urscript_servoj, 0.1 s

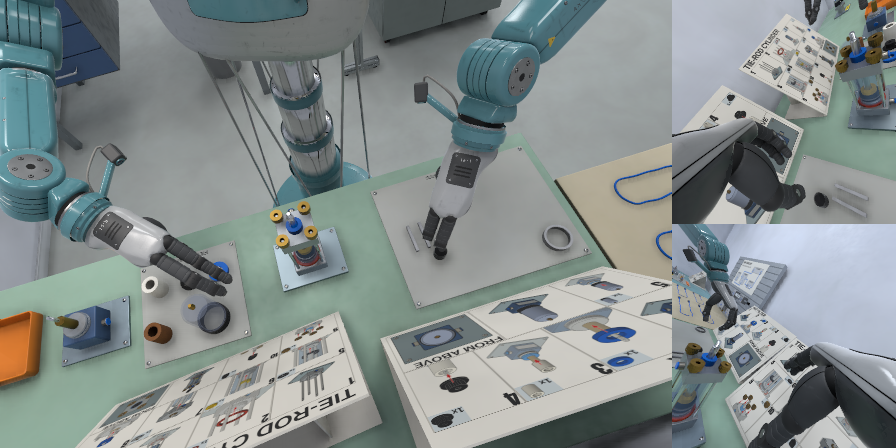R joints 42 17 -46 68 91 -46 -50, 524 -1 203, 4 47 -88, 44 78 44, 96, tips 15 -12 123, 21 106 124, 4 106 125. L joints 13 68 -43 114 32 -44 42, 394 328 149, 0 0 -100, -98 19 0, 40, tips 15 -19 124, 24 -74 125, 7 -74 125. Torso joints 510. Base. Camera 658 256 669, -42 -15 -90, -14 99 -10
servoj([0.7403, 0.3041, -0.8058, 1.1856, 1.5854, -0.7975, -0.8686]) # right
rq_move(0) # right
set_thumb([0.015, -0.012, 0.123]) # right
set_index([0.021, 0.106, 0.124]) # right
set_middle([0.004, 0.106, 0.125]) # right
servoj([0.2342, 1.1835, -0.7436, 1.9966, 0.5666, -0.7700, 0.7336]) # left
rq_move(149) # left
set_thumb([0.015, -0.019, 0.124]) # left
set_index([0.024, -0.074, 0.125]) # left
set_middle([0.007, -0.074, 0.125]) # left
set_torso([0.510])
set_base([0.000, 0.000, 0.0000])

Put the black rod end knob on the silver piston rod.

servoj([0.7413, 0.3045, -0.8063, 1.1866, 1.5843, -0.7976, -0.8663]) # right
servoj([0.1712, 1.1087, -0.7241, 1.9313, 0.3632, -0.8435, 0.9880]) # left
rq_move(148) # left
set_index([0.023, -0.075, 0.125]) # left
set_middle([0.007, -0.075, 0.125]) # left
set_base([0.000, 0.000, -0.0001])
